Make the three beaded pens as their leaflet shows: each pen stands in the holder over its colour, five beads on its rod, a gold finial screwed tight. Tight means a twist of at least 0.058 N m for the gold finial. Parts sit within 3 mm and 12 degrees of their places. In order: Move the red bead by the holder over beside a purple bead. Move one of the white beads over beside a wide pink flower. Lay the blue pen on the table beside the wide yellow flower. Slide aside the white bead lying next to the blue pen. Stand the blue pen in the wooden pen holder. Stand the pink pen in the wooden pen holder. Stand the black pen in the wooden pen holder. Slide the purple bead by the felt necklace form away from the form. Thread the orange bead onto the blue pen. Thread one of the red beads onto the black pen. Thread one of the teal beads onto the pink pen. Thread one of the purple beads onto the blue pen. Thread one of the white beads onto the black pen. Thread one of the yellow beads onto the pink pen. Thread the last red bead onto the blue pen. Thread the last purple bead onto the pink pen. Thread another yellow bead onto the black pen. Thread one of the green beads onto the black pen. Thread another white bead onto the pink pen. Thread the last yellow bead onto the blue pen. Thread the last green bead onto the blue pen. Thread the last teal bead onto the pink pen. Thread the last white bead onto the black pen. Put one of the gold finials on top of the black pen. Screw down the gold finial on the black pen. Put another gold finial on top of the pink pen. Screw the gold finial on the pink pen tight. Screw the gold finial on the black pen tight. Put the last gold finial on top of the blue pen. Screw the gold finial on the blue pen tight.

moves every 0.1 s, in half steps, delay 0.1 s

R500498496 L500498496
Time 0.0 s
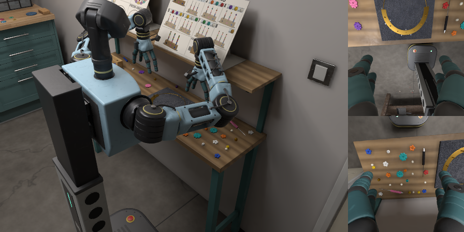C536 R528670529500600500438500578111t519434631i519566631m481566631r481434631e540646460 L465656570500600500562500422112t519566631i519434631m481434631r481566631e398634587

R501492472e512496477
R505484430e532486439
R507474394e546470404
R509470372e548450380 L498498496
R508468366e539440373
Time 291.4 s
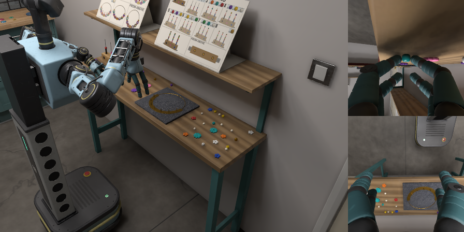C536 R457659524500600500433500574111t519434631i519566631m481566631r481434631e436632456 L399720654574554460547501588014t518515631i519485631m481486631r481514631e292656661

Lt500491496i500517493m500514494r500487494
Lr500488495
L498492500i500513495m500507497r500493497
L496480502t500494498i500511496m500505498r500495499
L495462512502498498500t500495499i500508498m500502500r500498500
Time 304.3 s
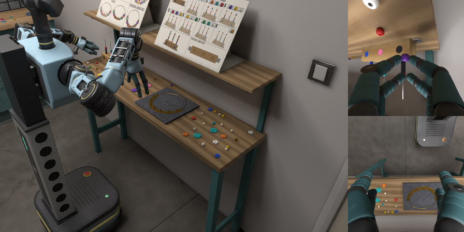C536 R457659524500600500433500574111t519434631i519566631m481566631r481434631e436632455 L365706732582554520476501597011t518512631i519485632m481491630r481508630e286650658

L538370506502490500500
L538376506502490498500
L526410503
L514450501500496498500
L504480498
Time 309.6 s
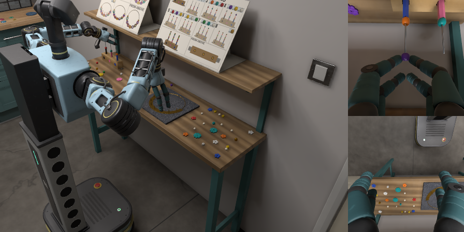C536 R479659499500600500433500574111t519434631i519566631m481566631r481434631e459632431 L405682709562554556433500574010t518512631i519486631m481491630r481509630e308647634

Li502506498
L498500498i502505498
Li502505498
Li502505498
Li502505498
Li502505498
Li502505499
L500510498i502505499
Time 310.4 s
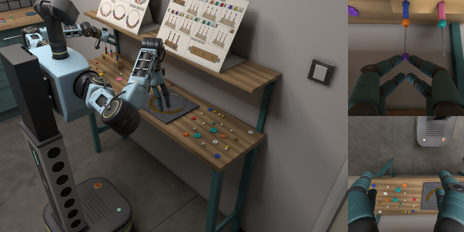C536 R479659499500600500433500574111t519434631i519566631m481566631r481434631e459632431 L405682709562554556433500574010t518512631i519486631m481491630r481509630e308648634

L500530498i502505499
L500548498i502506498
L498556498i502506498
L498554498i502506498
L498544498i502506498
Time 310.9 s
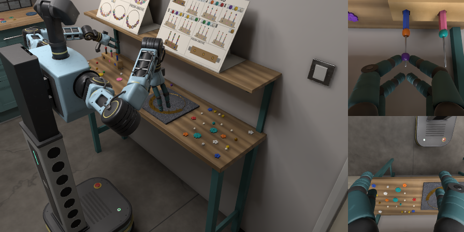C536 R479659499500600500433500574111t519434631i519566631m481566631r481434631e459632431 L406689709563554556433500574010t518512631i519486632m481491630r481509630e309649634

L498532498i502506498
Li502506498
Lt500498499i501503499
Lt500499500i500499500
Lt500502500i500498500m500498500r500502500
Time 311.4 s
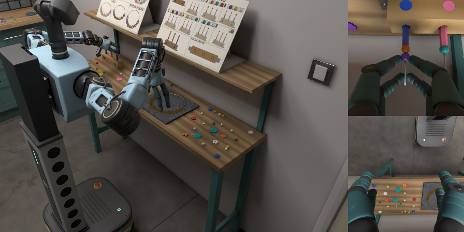C536 R479659499500600500433500574111t519434631i519566631m481566631r481434631e459632431 L405695709562554556433500574010t518512631i519486632m481491630r481509630e310650635

Lt500505500i500496500m500495500r500505500
Lt500508500i500494500m500492501r500508501
Lt500506500i500496500m500492501r500508501
Lm500494501r500506501
Lr500504501
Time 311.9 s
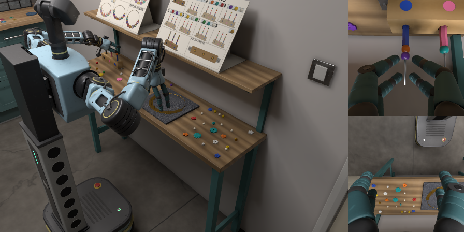C536 R479659499500600500433500574111t519434631i519566631m481566631r481434631e459632431 L405695709562554556433500574023t518519631i519480632m481485630r481515630e310650635

L489498489
L472496475i500500499m500498500r500502500
L462496460500502502500t500502500i500498499m500496500r500504500
L465498450498506502500r500503500
L482508444496516504500
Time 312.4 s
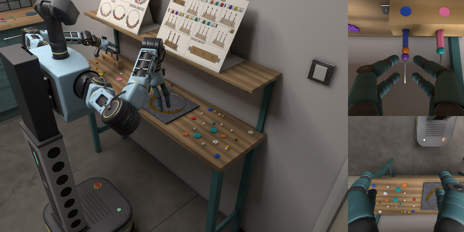C536 R479659499500600500433500574111t519434631i519566631m481566631r481434631e459632431 L402695706562554556433500574025t518520631i519480631m481480631r481520631e306647633

L502520442495526506500
L522528440493534509500
L534534439493538511500
L543538436493542513500
L547538436493544513500
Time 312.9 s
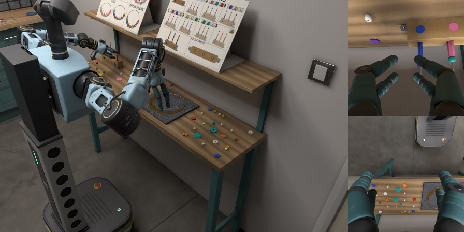C536 R479659499500600500433500574111t519434631i519566631m481566631r481434631e459632431 L403699694568559543447500585028t518522631i519478631m481478631r481522631e304645630

L549538437493544513500
L549538437495544514500
L540532446497538510500
L524520464
hold
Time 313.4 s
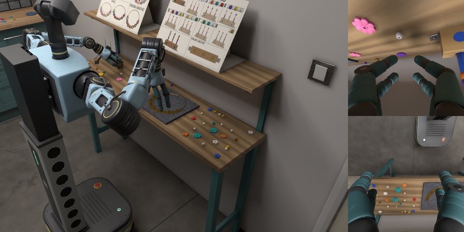C536 R479659499500600500433500574111t519434631i519566631m481566631r481434631e459632431 L413707681572567519474500597028t518522631i519478631m481478631r481522631e309650634

hold
hold
hold
L502518500501490492500
L502536502504482484500
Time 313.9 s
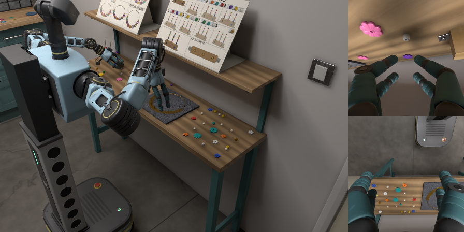C536 R479659499500600500433500574111t519434631i519566631m481566631r481434631e459632431 L414708679572568516479500598028t518522631i519478631m481478631r481522631e310651635

L502548500506476479500
L502546500506476477500
L502538498506482481500
L504532496503488486500
L504526496503494492500
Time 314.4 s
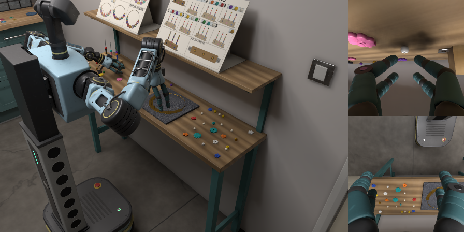C536 R479659499500600500433500574111t519434631i519566631m481566631r481434631e459632431 L415717680577557529464500593028t518522631i519478631m481478631r481522631e310653635

L504520496
L502514498
hold
hold
hold
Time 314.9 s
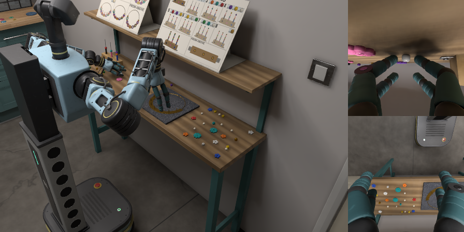C536 R479659499500600500433500574111t519434631i519566631m481566631r481434631e459632431 L416720680578555531463500593028t518522631i519478631m481478631r481522631e311655635

hold
Lt500495500i500510500m500510500r500495500
hold
Lt500494500i500505500m500504500r500495500
Lt500494500i500505500m500504500r500495500
Li500503500r500495500
Lt500497499i500505499m500505499r500496499
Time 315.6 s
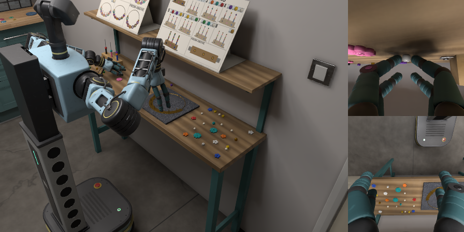C536 R479659499500600500433500574111t519434631i519566631m481566631r481434631e459632431 L416720680578555531463501593014t518515631i519485631m481485631r481516631e311655635

Lt500494497i500511496m500509496r500491496
Lt500492496i500515494m500513495r500488495
L498498500t500493497i500514494m500509496r500491496
L496486500i500513495m500505498r500496498
L496472498502500498500t500495499i500512496m500503499r500497499
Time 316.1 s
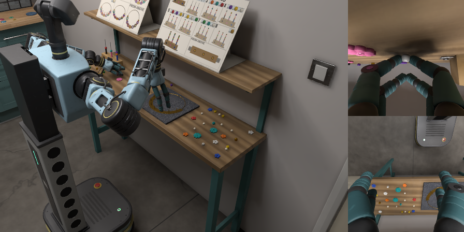C536 R479659499500600500433500574111t519434631i519566631m481566631r481434631e459632431 L416720680578555531463501593010t518512630i519487631m481495628r481507628e311655635

L503446494t500498499i500508497m500499500r500501500
L509426487502502496500t500499500i500506498m500498501r500502501
L522404482503504494500m500498501r500502501
L534390477503506492500
L543380474503508492500t500497499
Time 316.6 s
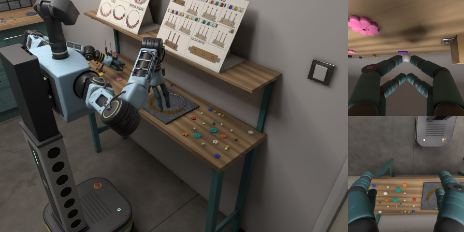C536 R479659499500600500433500574111t519434631i519566631m481566631r481434631e459632431 L417710679579553531463500593011t518514631i519487631m481493629r481509629e308651634

L547376471503508492500
L549374469503508492500
L547380471503508492500
L532412479503506492500
L517452488
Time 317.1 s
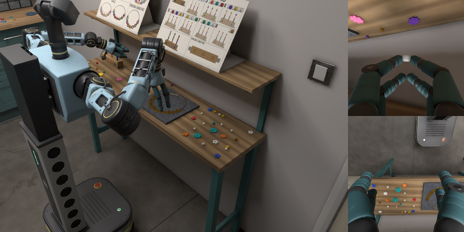C536 R479659499500600500433500574111t519434631i519566631m481566631r481434631e459632431 L427682673583548528468500595011t518514631i519487631m481492629r481509629e309649635

hold
hold
hold
hold
B500502500
B500510500
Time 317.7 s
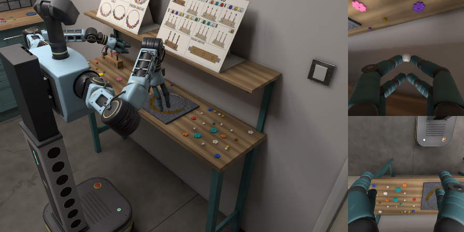C536 R479659499500600500433500574111t519434631i519566631m481566631r481434631e459632431 L429679672584547527469500595011t518514631i519487631m481492629r481509629e309649635

B500521500
B500531501
B500541501
B500549501
B500556501
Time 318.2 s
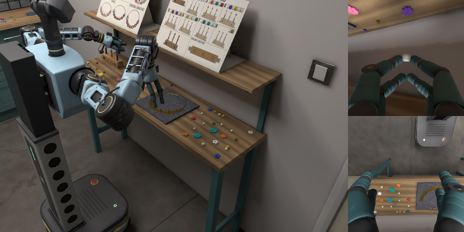C536 R471660508499600500433499574111t519434631i519566631m481566631r481434631e451632440 L420679681584547528469500595011t518514631i519487631m481492629r481509629e301649644

B500561501
B500564501
B500565501
B500565501
B499562501
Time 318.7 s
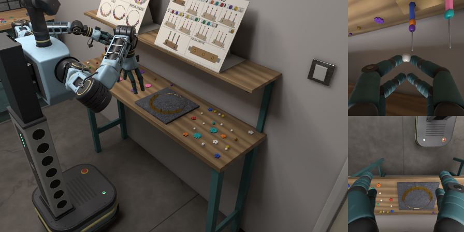C536 R449659533500600500433500574111t519434631i519566631m481566631r481434631e429632465 L398679706584547528469500595011t518514631i519487631m481492629r481509629e279649668

B499557501
B500551501
B500543501
B500534501
B500523501
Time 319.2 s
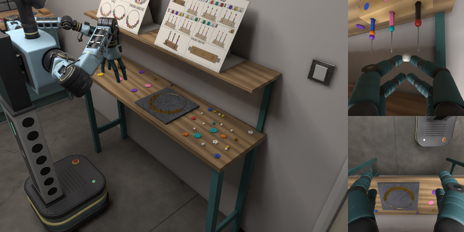C536 R428659557500600500433500574111t519434631i519566631m481566631r481434631e407632489 L376679729584547528468500595011t518514631i519487631m481492629r481509629e256649691

B500513500
L503496494
hold
hold
hold
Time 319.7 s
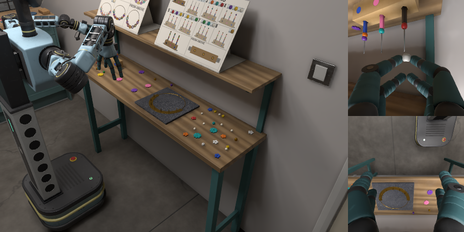C536 R425659560500600500433500574111t519434631i519566631m481566631r481434631e405632491 L373679732584547528468500595011t518514631i519487631m481492629r481509629e254649694

hold
hold
hold
hold
L531498531
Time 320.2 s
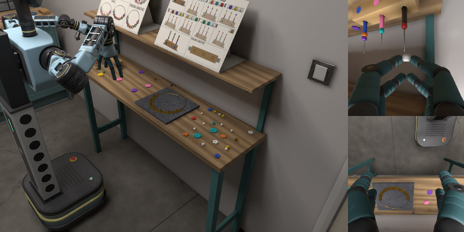C536 R425659560500600500433500574111t519434631i519566631m481566631r481434631e405632491 L373679732584547528468500595011t518514631i519487631m481492629r481509629e254649694

L556496558500502500500
L557498556
hold
hold
hold
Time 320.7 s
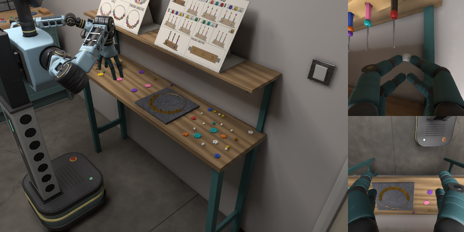C536 R425659560500600500433500574111t519434631i519566631m481566631r481434631e405632491 L381679740584547527469500595011t518514631i519487631m481492629r481509629e263655698

hold
hold
L505504490498484504500
L508506483497468508500
L508506477497456508500
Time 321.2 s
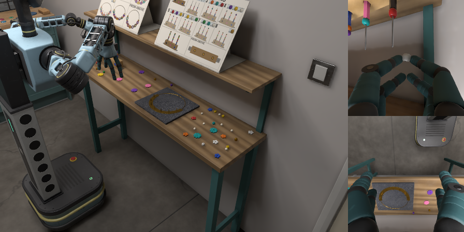C536 R425659560500600500433500574111t519434631i519566631m481566631r481434631e405632491 L381679740583548528468500595011t518514631i519487631m481492629r481509629e263656698

L509504475497452508500
L508504477495450508500
L510504479495452506500i500507497m500501500r500499500
L508500485496464504500t500496499i500508497m500502499
Lr500498499
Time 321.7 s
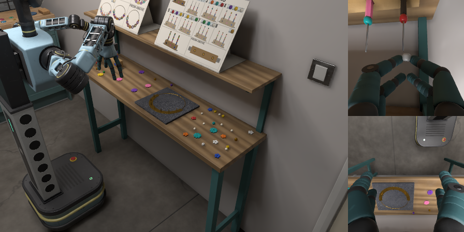C536 R425659560500600500433500574111t519434631i519566631m481566631r481434631e405632491 L383681736567554551440500580010t518514631i519488631m481492629r481509629e270660700

hold
Lt500497499i500505498m500499500r500501500
Lm500499501
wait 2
L498502498
L498506498
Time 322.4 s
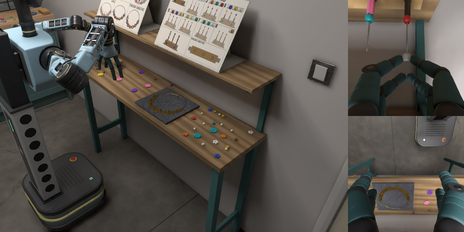C536 R425659560500600500433500574111t519434631i519566631m481566631r481434631e405632491 L383681735562555556433500574010t518514631i519488631m481492629r481509629e273662701

L498508498502502500500
L498508500
hold
L498502500500500500500
hold
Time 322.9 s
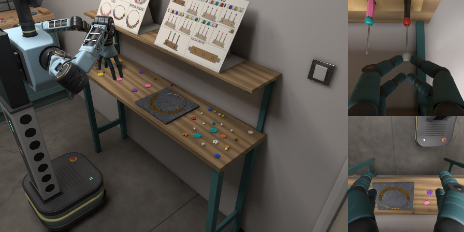C536 R425659560500600500433500574111t519434631i519566631m481566631r481434631e405632491 L383682735563554556433500575010t518514631i519488631m481492630r481509629e273662701

hold
L498520498
L496540498498500500500
L496556498
L496558498
L496550498e498506498
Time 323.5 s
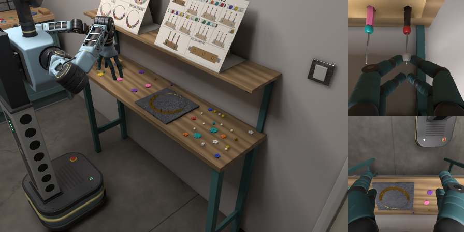C536 R425659560500600500433500574111t519434631i519566631m481566631r481434631e405632491 L383689735562555556433501574010t518514631i519488631m481492630r481509629e272664700

L496540498e500506498
L496524498
Li500504499
Lt500499500i500501500
Lt500501500i500499500m500499500r500501500
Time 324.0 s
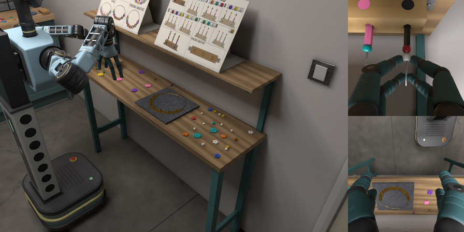C536 R425659560500600500433500574111t519434631i519566631m481566631r481434631e405632491 L383695735563555556433501574010t518514631i519488631m481492630r481509629e272665700

Lt500504500i500497500m500496500r500504500
Lt500505499i500495499m500494500r500506500
Lt500505500i500494500m500491501r500507501
Lt500503500m500492501r500506501
Lm500494501r500505501
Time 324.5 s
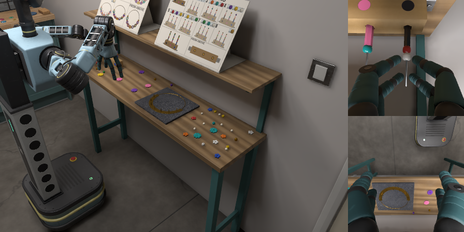C536 R425659560500600500433500574111t519434631i519566631m481566631r481434631e405632491 L383695735562555555433501574020t518519631i519483631m481487630r481514629e272665700

L496498496m500496501r500503501
L482496484r500502501
L463494470t500502500i500497500m500496500r500504501
L443498468500500502500m500497500
L430502479498502504500i500498500
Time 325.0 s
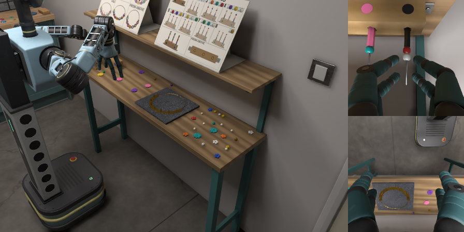C536 R425659560499600500432500574111t519434631i519566631m481566631r481434631e405632491 L379695732562555556433501574026t518521631i519479631m481480631r481520631e267663699

L417514502493506507500r500501500
L407524525489510511500
L399532544486512515500
L394536555486512517500
L391536559486514517500
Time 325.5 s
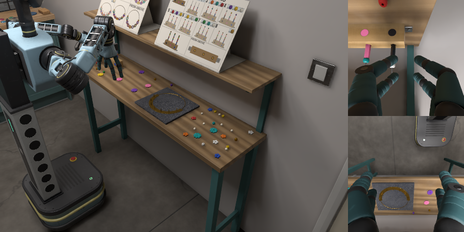C536 R425659560500600500433500574111t519434631i519566631m481566631r481434631e405632491 L362699735561562549437500578028t518522631i519478631m481478631r481522631e253650693

L389536561486514517500
L389536561488514517500
L396534558490512517500
L425524541493508511500
L460512522
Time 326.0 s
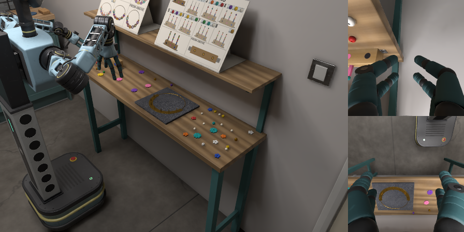C536 R425659560500600500433500574111t519434631i519566631m481566631r481434631e405632491 L342707746558572538444501583028t518522631i519478631m481478631r481522631e247642689

hold
hold
hold
hold
B500499500
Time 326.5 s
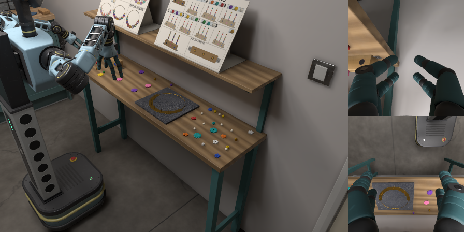C536 R425659560500600500433500574111t519434631i519566631m481566631r481434631e405632491 L337709749557574536446501584028t518522631i519478631m481478631r481522631e247641688

B500497500
B500493500
B500489500
B500486500
B500482500
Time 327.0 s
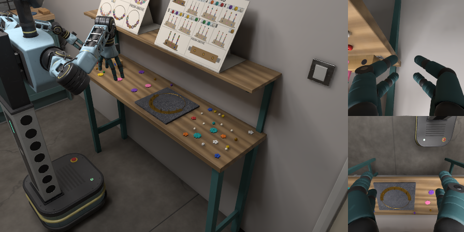C536 R427659557500600500432500574111t519434631i519566631m481566631r481434631e407632489 L339709746557574536446501584028t518522631i519478631m481478631r481522631e248641686

B500478500
B500475500
L500496496 B500472500
B500468500
B500465501
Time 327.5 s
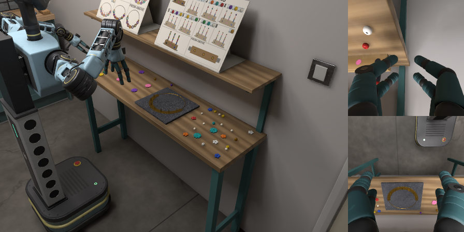C536 R436659548500600500432500574111t519434631i519566631m481566631r481434631e415632481 L348709737557574536446501584028t518522631i519478631m481478631r481522631e257641677

B500462501
B500459500
B500455500
B500452500
B499450501
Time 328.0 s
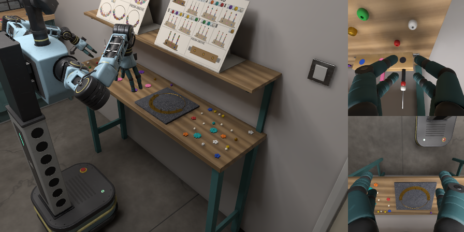C536 R451659532500600500432500574111t519434631i519566631m481566631r481434631e430632465 L362709721557574536446501584028t518522631i519478631m481478631r481522631e271641661

B499447500
B500444500
B500442500
B500440501
B500437501
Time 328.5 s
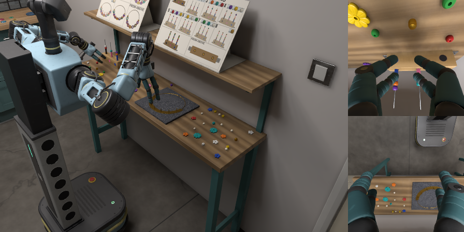C536 R471659510500600500432500574111t519434631i519566631m481566631r481434631e449632444 L382709699556574536446501584028t518522631i519478631m481478631r481522631e290641640

B500435501
B500434500
B500432500
B500430500
B500428501
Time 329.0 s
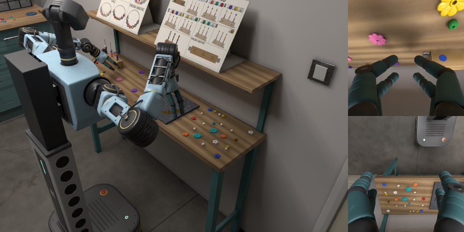C536 R495659484500600500432500573111t519434631i519566631m481566631r481434631e473632418 L406709673556574536445501584028t518522631i519478631m481478631r481522631e314641614

B500427501
B500427501
B499426500
B499425500
B500424500
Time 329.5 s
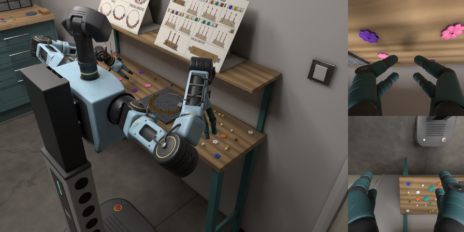C536 R522659455500600500432500573111t519434631i519566631m481566631r481434631e500632390 L432709644556574536445501584028t518522631i519478631m481478631r481522631e340641585

B500424501
B500423501
B500423501
B500424500
B500425500
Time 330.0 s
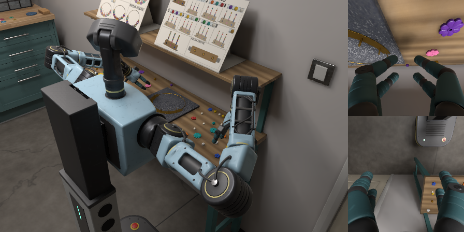C536 R553659422500600500432500573111t519434631i519566631m481566631r481434631e534632354 L463708610556574536445501584028t518522631i519478631m481478631r481522631e373641549

B500425500
B500425501
B500426501
B499427501
B499428500
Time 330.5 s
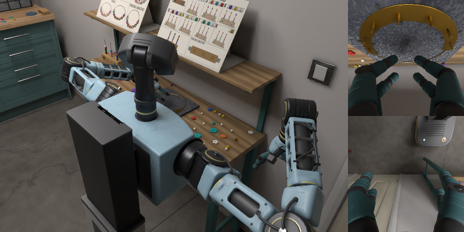C536 R580659393500600500432500573111t519434631i519566631m481566631r481434631e561632325 L490708581556574537445501583028t518522631i519478631m481478631r481522631e400641520

B500430500
B500432500
B500433501
B500434501
B500437501
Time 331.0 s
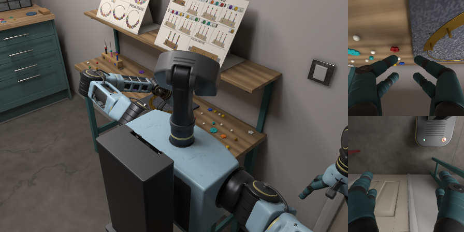C536 R603659369500600500432500573111t519434631i519566631m481566631r481434631e581632303 L512708557556574537445501583028t518522631i519478631m481478631r481522631e420641498

B500439500
B500441500
B500444500
B500447500
B500449500
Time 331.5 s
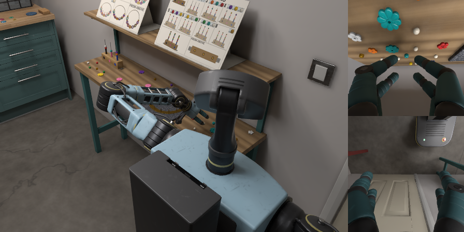C536 R627659344499600500431500573111t519434631i519566631m481566631r481434631e608632276 L536708532556574537445501583028t518522631i519478631m481478631r481522631e446641470

B500451501
B499455501
B499458500
B500461500
B500464500
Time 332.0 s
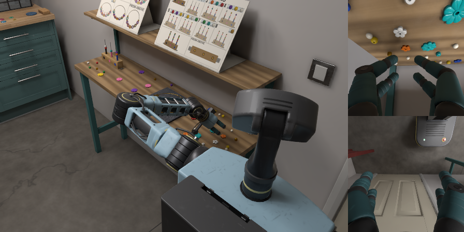C536 R641659328500600500431500573111t519434631i519566631m481566631r481434631e621632261 L551708516556574537445501583028t518522631i519478631m481478631r481522631e460641455

B500467500
B500471500
B500474501
B500478501
B500481500
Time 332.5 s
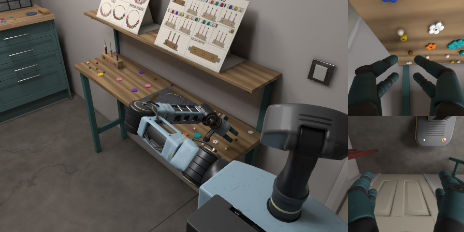C536 R653659317499600500431500573111t519434631i519566631m481566631r481434631e633632249 L561708504556574537444501583028t518522631i519478631m481478631r481522631e471641443

B500485500
B500489500
B500492500
hold
hold
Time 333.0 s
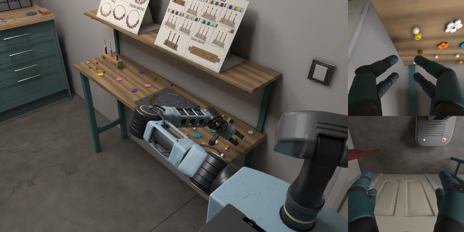C536 R657659312499600500431500573111t519434631i519566631m481566631r481434631e639632243 L566708499556574537444501583028t518522631i519478631m481478631r481522631e477641437

hold
L487518509507492493500
L480532516512484485500
L474544519516480482500
L476544516516480482500
